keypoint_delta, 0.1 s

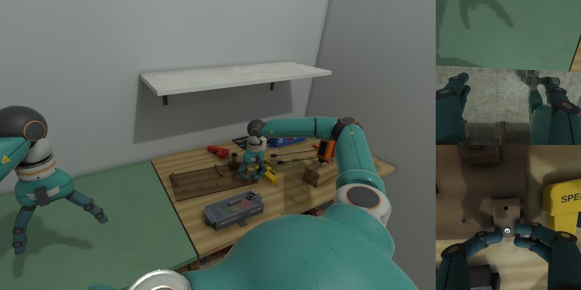R 149 596 803, -1 100 1, 94 1 34, 15, tips 0 -17 130, 12 16 131, -12 15 131. L -318 396 347, 0 100 0, 89 0 46, 126, tips 0 75 145, 12 -74 147, -12 -74 147. Base. Camera 617, 1 48 88, 100 -2 0

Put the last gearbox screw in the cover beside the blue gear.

R500501500508500503493500497t500504500i500495500m500495500 L500500500 B500500500
